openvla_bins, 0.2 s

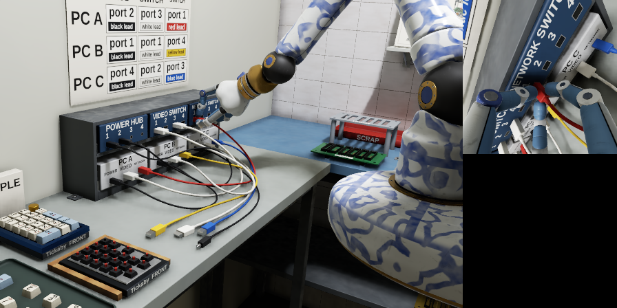R -75 -91 1173, -72 41 56, 45 89 -7, 15, tips 0 -12 143, 16 7 146, -14 8 145. Base. Camera 383, 6 -95 -29

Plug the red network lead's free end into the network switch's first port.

130 128 126 128 128 128 27 128 128 128 128 128 128 128 128 128 128 128 128
